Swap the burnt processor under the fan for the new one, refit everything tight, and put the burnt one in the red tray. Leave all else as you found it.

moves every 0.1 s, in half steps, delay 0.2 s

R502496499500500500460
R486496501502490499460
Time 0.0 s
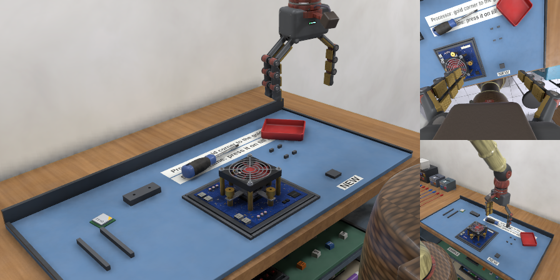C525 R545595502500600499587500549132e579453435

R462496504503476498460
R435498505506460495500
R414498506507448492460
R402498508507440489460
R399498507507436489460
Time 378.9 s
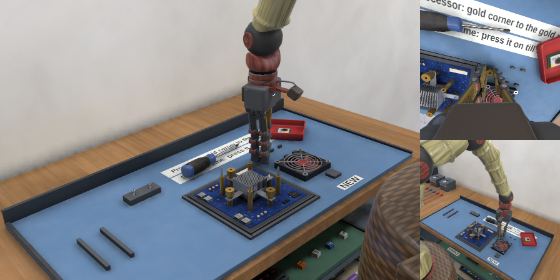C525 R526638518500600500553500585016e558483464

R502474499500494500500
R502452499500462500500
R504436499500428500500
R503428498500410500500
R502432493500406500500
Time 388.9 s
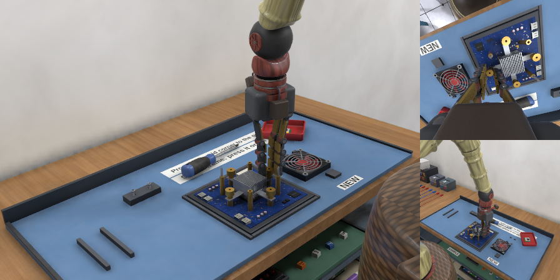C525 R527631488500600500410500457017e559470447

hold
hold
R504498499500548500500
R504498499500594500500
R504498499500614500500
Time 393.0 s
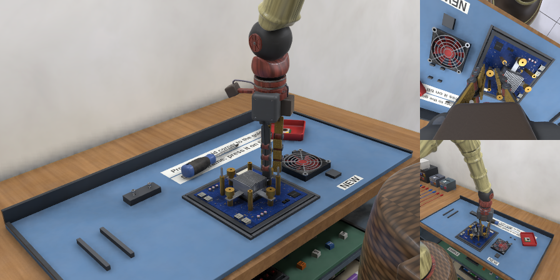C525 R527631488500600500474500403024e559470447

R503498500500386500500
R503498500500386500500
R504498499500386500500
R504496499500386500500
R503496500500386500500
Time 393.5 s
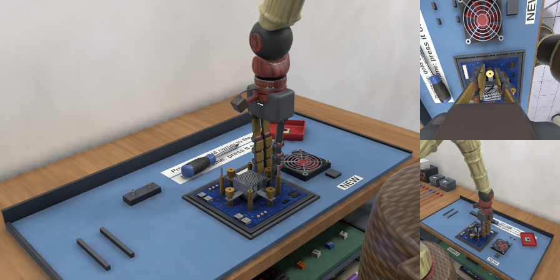C525 R527631488500600500571500429024e559470447

R503496500500386500500
R502498499500386500500
R502496499503386500500
R503496500503386500500
R503496500500386500500
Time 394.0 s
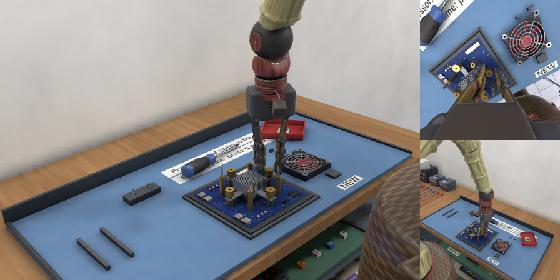C525 R527631489500600500594500535024e559470447

R503498500499386498500
R500498500500386500500
R500498500500386500500
R502496499502386499500
R502496499503386500500
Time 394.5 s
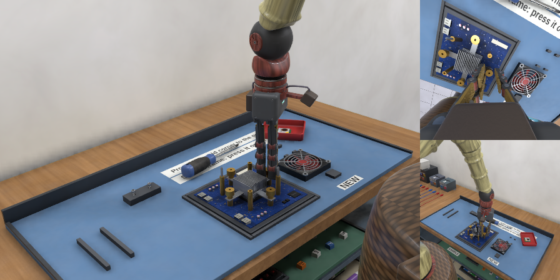C525 R527631489500600499517500599024e559471448

R502496499501386502500
R502496499500386500500
R502498499500386500500
R502498499500384500500
R503498498502386499500
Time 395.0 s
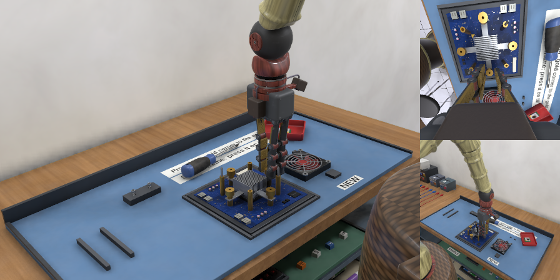C525 R527631489500600500430500572024e559470447

R503496498502386499484
R503496498500386500500
R503496500500394500500
R503498500500432500500
Re490496510
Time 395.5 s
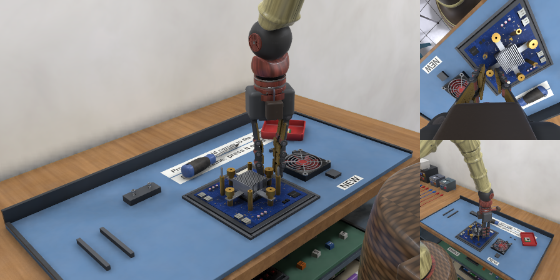C525 R527631488500600500403500476023e559470447

R504496499500496500500
hold
hold
hold
R504496499500548500500
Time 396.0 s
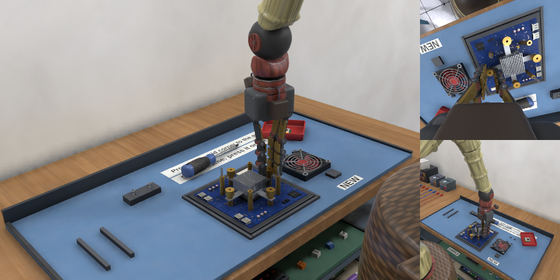C525 R526631488500600500410500456017e559470448

R504496499500594500500
R504496499500614500500
R504496499500616500500
R503496498501616502500
R503496498500616503500
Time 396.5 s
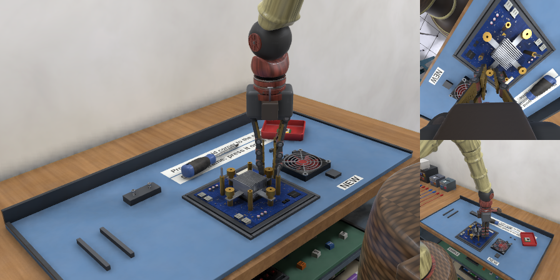C525 R527631489500600500402500518016e559470448

R502496499498616501500
R503496500498616501500
R503496500500614500500
R503496500500614500500
R503496500498614501500
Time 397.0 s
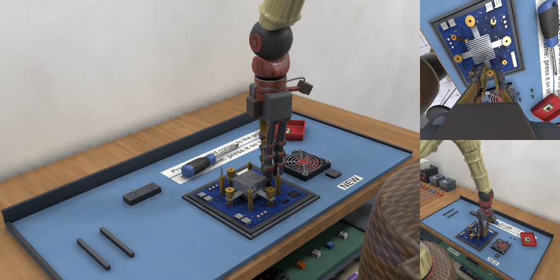C525 R527631489500600500467500594016e559470448

R503496500500614503500
R503496500501614502500
R503496500500614500500
R503496500498614501500
R503496500498614501500
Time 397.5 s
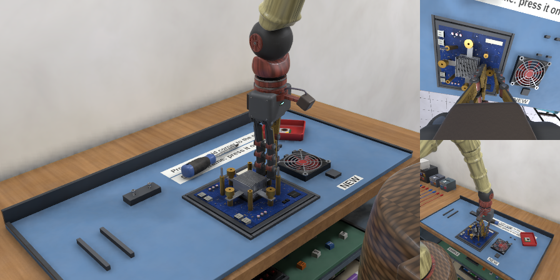C525 R527631488500600500572500569016e559470448

R503496500501614502500
R503496500501614502500
R503496500500614500500
R503496500500616500500
R503496500500616500500
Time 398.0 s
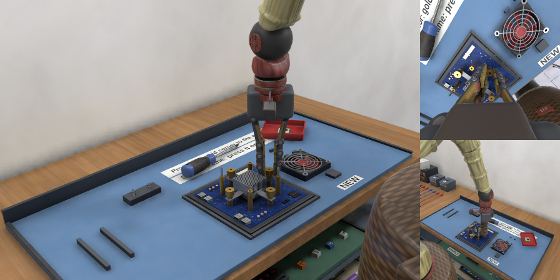C525 R527631488500600500596500472016e559470448

R503496500501614502500
R503496500501614502500
R503496500500614500500
R503496500500614500500
R503496500500614500510
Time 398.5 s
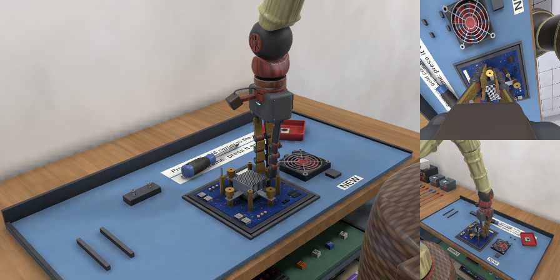C525 R527631488500600500533500406016e559470447

R503496500500614500507
R503496500500606500500
R504496499500568500500
hold
R503498500500504500500
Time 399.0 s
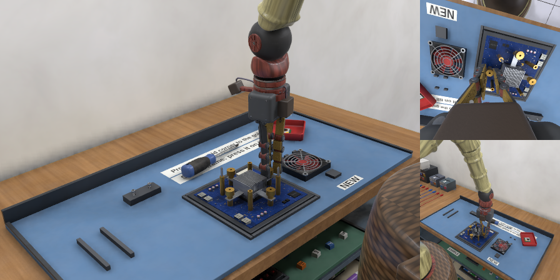C525 R527631488500600500440500420019e559470447

R502498499
hold
hold
hold
R503498500500454500500
R503498500500406500500
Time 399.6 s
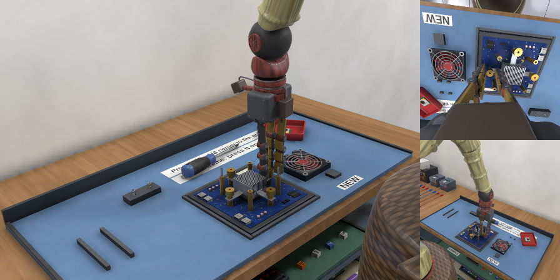C525 R527631488500600500436500423023e559470447

R504496499500386500500
R503496498500386500500
R503496498500386500500
R503498500500386500500
R503498500500386500500
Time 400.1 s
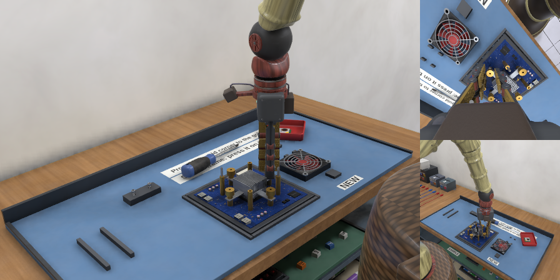C525 R527631488500600500505500400023e559470447

R503496500500386500500
R504496499500386500500
R504496499500386500500
R503498500500386500500
R501498502500386500500
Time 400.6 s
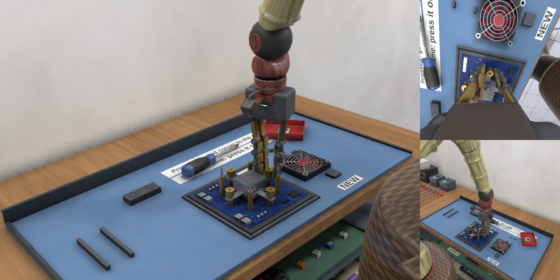C525 R527631488500600500589500454023e559470447

R503498500500386500500
R502496499500386500500
R502496499500386500500
R502496499501386502485
R502496499501386502500
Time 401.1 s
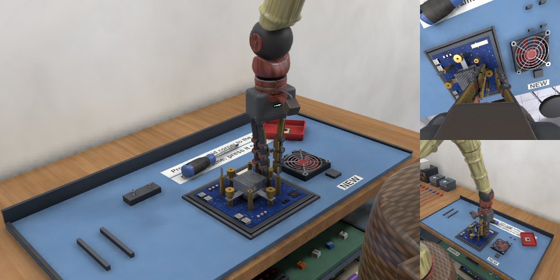C525 R527631489500600500584500554023e559470448

R502496499502394499500
R502498499502432499500
R502498499500474500500
hold
hold
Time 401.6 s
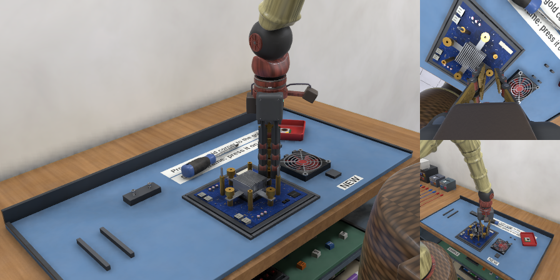C525 R527631488500600500508500600019e559471447

hold
hold
R503496500500546500500
R503496500500592500500
R503496500500612500500
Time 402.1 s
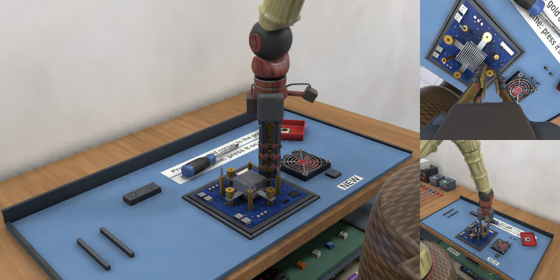C525 R527631488500600500507500600016e559471447

R503496500500614500500
R503496500501614502500
R503496500501614502500
R503496500500614503500
R503496500500614503500
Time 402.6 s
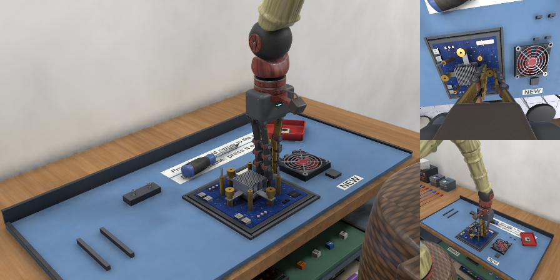C525 R527631488500600500585500552016e559471447

R503496500500614500500
R503496500500614500500
R503496500501614502500
R503496500501614502500
R503496500500614500500
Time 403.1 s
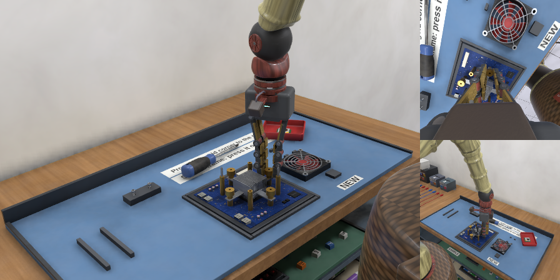C525 R527631488500600500588500453016e559471447

R503496500500608500500
R503496500501570502500
R503496500501528502500
hold
hold
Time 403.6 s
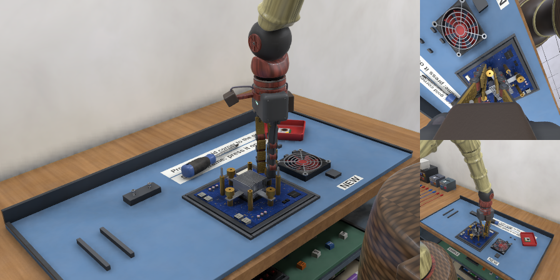C525 R527631488500600500518500402016e559471447

R503496500500530500500
R503496500500556500500
R503496500500544500500
hold
hold
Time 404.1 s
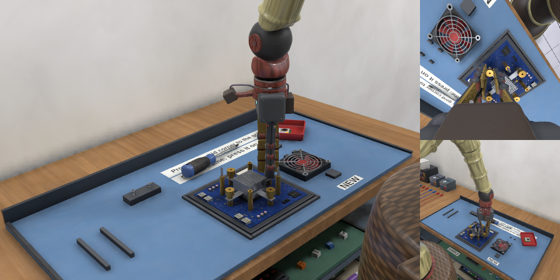C525 R527631488500600500492500400016e559471447

hold
R504496499501532502500
R504496499501558502500
R506496501500546500500
hold
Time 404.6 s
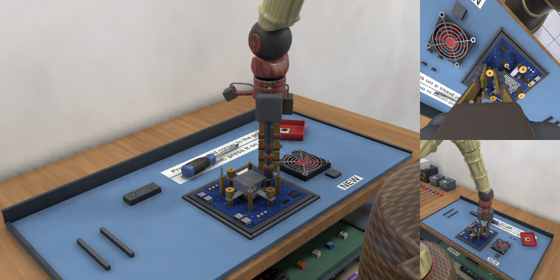C525 R526631488500600500481500402017e559471447

hold
hold
R503496500500500500510
R503496500500500500509
hold
hold
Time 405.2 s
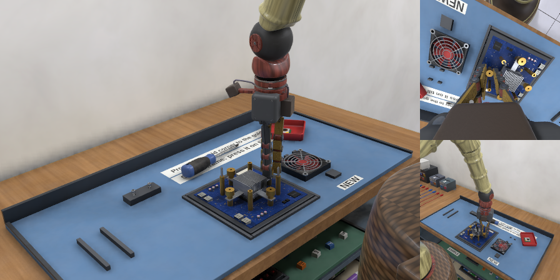C525 R527631488500600500462499408016e559471447

hold
hold
hold
hold
R503486500
R503472500500494500500
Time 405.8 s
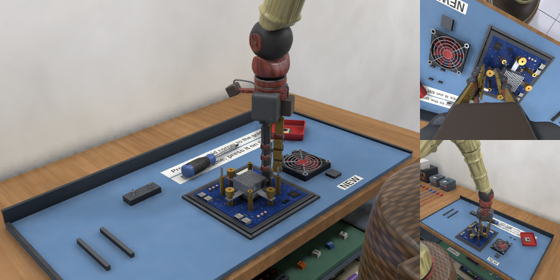C525 R527631488500600500462500408025e559471447

R503454500500462500500
R504444499500430500540
R511450507500418500540
R522468518500418500540
R536486533500412500540
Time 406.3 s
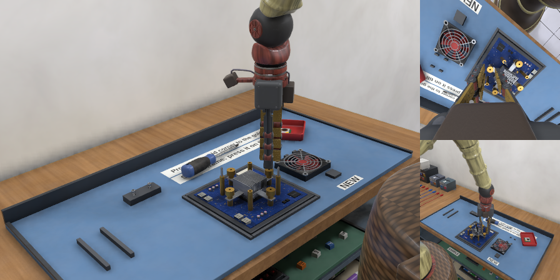C525 R527623489500600500487500401025e562466443

R547494544502404499540
R552496548502398499540
R554496547502396499540
R551498546502396499540
R548500546502398499540
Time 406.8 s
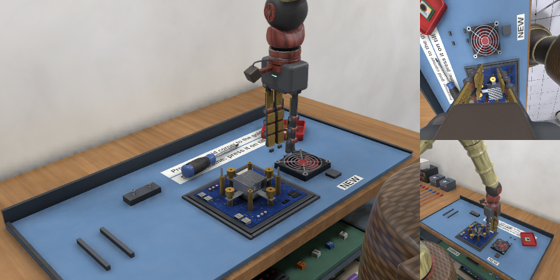C525 R536619497500600500565500424040e568464445

R542510538502398499540
R533522530502398499537
R521540517502398499500
R509552508502402499500
R504552499502418499500
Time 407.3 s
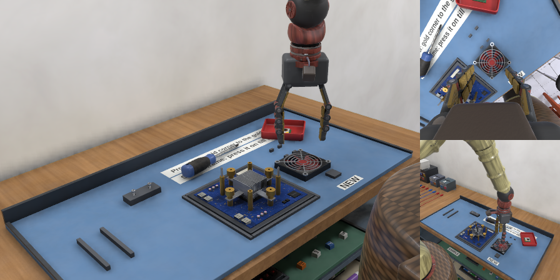C525 R547622508499600500600501507085e573467453

R502538499502438499500
R502518499502466499500
hold
R502496499501500502500
hold
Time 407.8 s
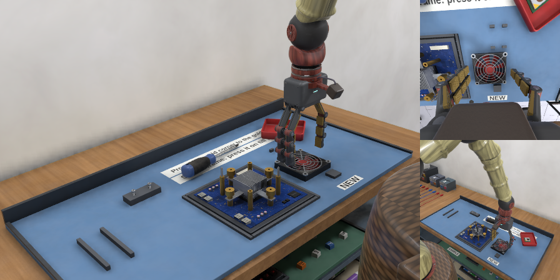C525 R548634509501600500575500567104e570474460

hold
R503508498
R503516498
R502522499
R500520500
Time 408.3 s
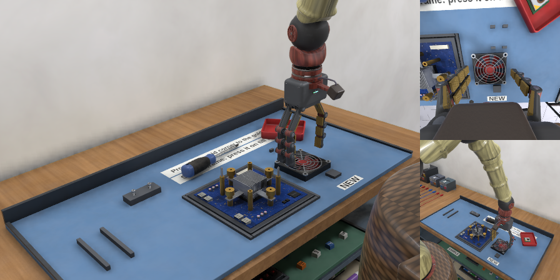C525 R548634509500600500575500567104e570474460

R502518499
R503516498
hold
R502500499
hold
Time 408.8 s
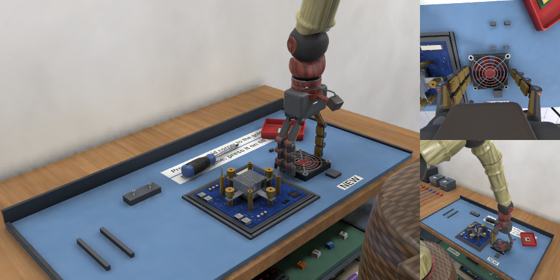C525 R548640509500600500575500567104e569478463

R502498499500500500478
hold
hold
hold
hold
hold
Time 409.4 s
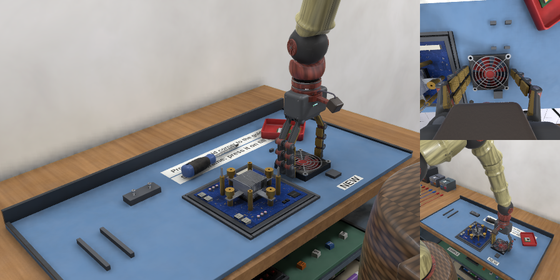C525 R548641509500600500575500567104e569479463

hold
hold
hold
hold
hold
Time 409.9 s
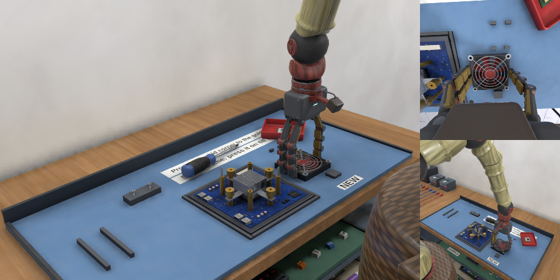C525 R548641509500600500575500567091e569479463

hold
R502472499
R502446499
R503426500
R502420499
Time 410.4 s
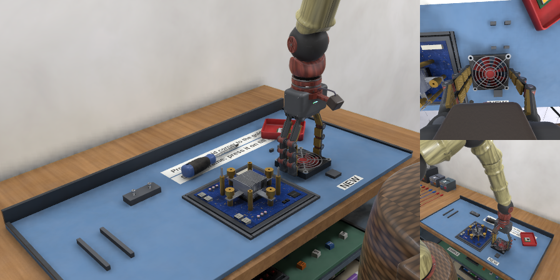C525 R548637509500600500575500567091e569478462

R498424494
R490436490
R475458474
R458476459
R440488440
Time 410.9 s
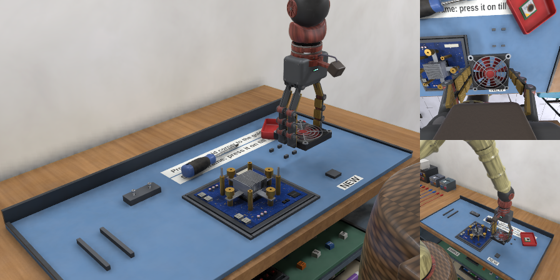C525 R547620508500600500575500567091e573466452

R427492430
R424496422
R423498423
R429498428
R438498437
